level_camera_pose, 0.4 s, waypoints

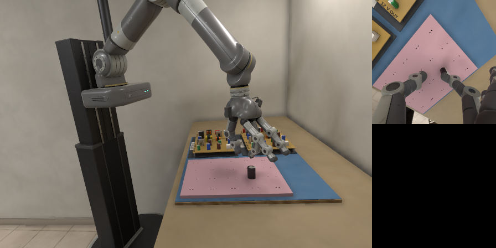R 163 281 652, 3 100 -5, 56 -6 -82, 32, tips 0 -29 176, 30 124 157, 0 27 178, -30 125 157. Base. Camera 381, -3 26 97, 100 10 0
R541570413503600495556494418032t500500500i500500500m500500500r500500500 B500500500

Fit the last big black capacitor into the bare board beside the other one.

R543572403505600494562493422032
